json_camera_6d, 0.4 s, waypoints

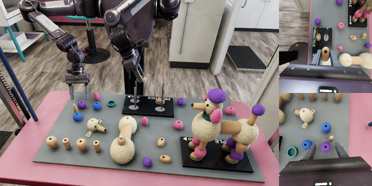R -311 21 943, 4 99 17, -100 5 -6, 63. L 8 -73 852, 41 74 53, -15 63 -76, 29. Base. Camera 703, 0 -77 -63
{"right": {"position": [-0.311, 0.021, 0.943], "rotation": [0.072, 0.163, -0.984, -0.997, 0.054, -0.064], "gripper": 0.063}, "left": {"position": [0.008, -0.073, 0.852], "rotation": [0.900, -0.235, -0.368, -0.147, 0.631, -0.762], "gripper": 0.029}, "base": [0.000, 0.000, 0.000]}

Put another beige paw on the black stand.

{"right": {"position": [-0.311, 0.021, 0.943], "rotation": [0.072, 0.163, -0.984, -0.996, 0.054, -0.064], "gripper": 0.063}, "left": {"position": [-0.045, -0.072, 0.887], "rotation": [0.909, -0.260, -0.327, -0.094, 0.635, -0.767], "gripper": 0.015}, "base": [0.000, 0.000, 0.000]}
